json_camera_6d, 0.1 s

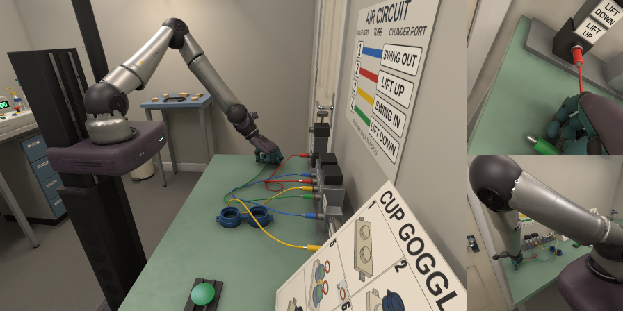R 137 38 967, 8 89 45, 89 14 -44, 15, tips 17 26 106, 17 67 107, 6 44 74, -10 40 66, -22 39 60. Base. Camera 454, -7 -90 -43
{"arm": {"position": [0.137, 0.038, 0.967], "rotation": [0.456, -0.436, 0.776, 0.886, 0.140, -0.442], "gripper": 0.015, "thumb": [0.017, 0.026, 0.106], "index": [0.017, 0.067, 0.107], "middle": [0.006, 0.044, 0.074], "ring": [-0.010, 0.040, 0.066], "little": [-0.022, 0.039, 0.060]}, "base": [0.000, 0.000, 0.000]}

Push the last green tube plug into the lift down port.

{"arm": {"position": [0.137, 0.041, 0.968], "rotation": [0.456, -0.434, 0.777, 0.886, 0.141, -0.441], "gripper": 0.008, "thumb": [0.018, 0.031, 0.106], "index": [0.018, 0.063, 0.108], "middle": [0.006, 0.044, 0.074], "ring": [-0.010, 0.040, 0.066], "little": [-0.021, 0.039, 0.060]}, "base": [0.000, 0.000, 0.000]}
